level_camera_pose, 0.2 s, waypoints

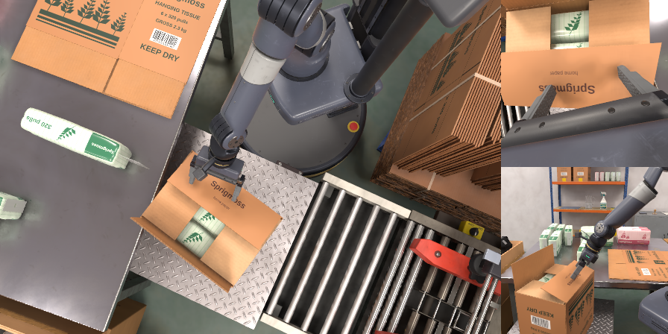R -95 1238 124, -21 84 -50, -93 0 38, 110. Camera 2181, 0 99 14, 100 0 0
R476810281479584450407500538110

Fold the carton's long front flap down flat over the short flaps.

R476814281479584450407500538110
